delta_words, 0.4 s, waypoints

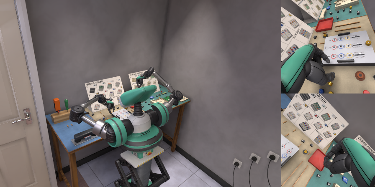R 49 772 1667, -2 100 1, -76 -2 65, 0, tips 14 41 123, 17 53 126, 7 44 68, -10 41 61, -22 41 55. L -187 976 1500, 25 96 -11, -40 0 -92, 17, tips 15 -25 124, 15 -70 125, 6 -43 74, -10 -40 66, -21 -39 60. Base. Camera 1065, 4 45 89, 100 -8 0

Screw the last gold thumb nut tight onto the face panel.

R down 1 open 1t500503499i500497499m500500500r500500500l500500500 L left 40 down 23 away 5 ccw 31 tipright 4t500500500i499500500m500500500r500500500l500500500
